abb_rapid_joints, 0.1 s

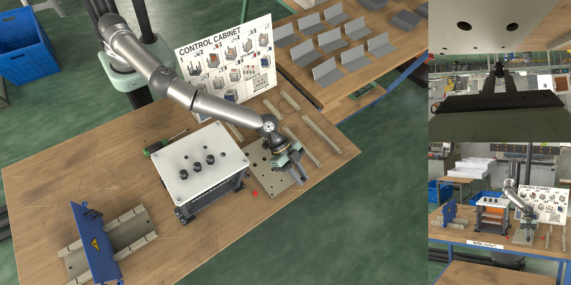R joints -3 86 72 41 56 -36 61, 898 303 66, 85 16 -49, -19 98 0, 19. Torso joints 517. Base. Camera 935 -81 750, -40 26 -88, 52 86 2
MoveAbsJ [-2.6,86.2,72.4,41.4,55.7,-36.1,60.7], vmax, fine, tool0;
g_MoveTo 19.3;
Set_torso [516.7];
Set_base [0.0,0.0,0.0];

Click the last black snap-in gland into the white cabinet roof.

MoveAbsJ [-1.9,83.2,73.1,44.2,57.6,-38.8,60.3], vmax, fine, tool0;
g_MoveTo 0.3;
